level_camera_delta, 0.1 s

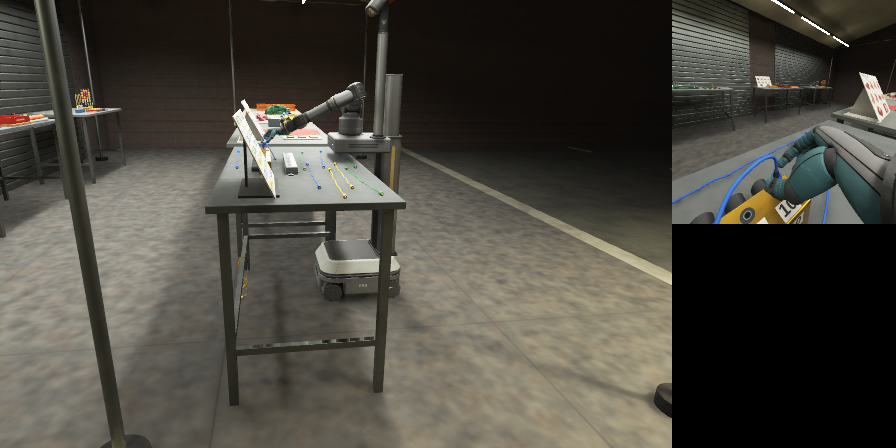R -365 287 2252, -63 70 -34, -60 -15 79, 9, tips 13 24 104, 13 56 105, 5 36 60. Base. Camera 1203, 1 31 95, 100 -2 0

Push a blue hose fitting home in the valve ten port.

R499500501500500500494t500505500i501495500m500501502 B500500500
